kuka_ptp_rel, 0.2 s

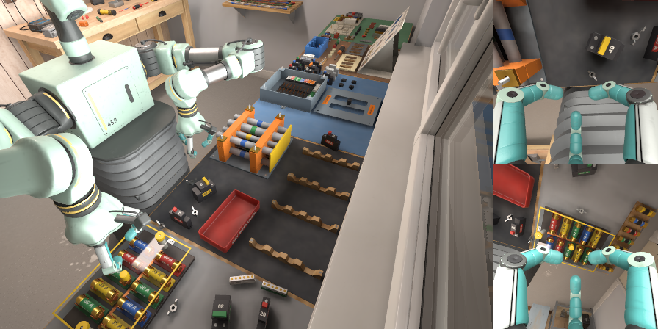R joints 130 56 -119 104 -103 109 -73, 451 -336 1011, 0 0 -100, -16 -99 0, 42, tips 0 -29 133, 25 14 132, -25 14 133. L joints 93 26 -88 138 -121 110 13, 309 82 889, -1 1 -100, 45 -89 -1, 42, tips 0 29 132, 25 -14 133, -25 -14 132. Torso joints 280. Base. Camera 814 -429 1492, -36 61 -70, 88 48 -4

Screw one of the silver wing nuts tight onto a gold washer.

R: PTP_REL {A1 -0.01, A2 -0.06, A3 0.02, A4 0.01, A5 0.01, A6 0.01, A7 0.06}
R: GRIP(41.4)
L: PTP_REL {A1 -3.71, A2 -4.05, A3 -3.93, A4 -1.24, A5 -5.89, A6 -1.19, A7 4.90}
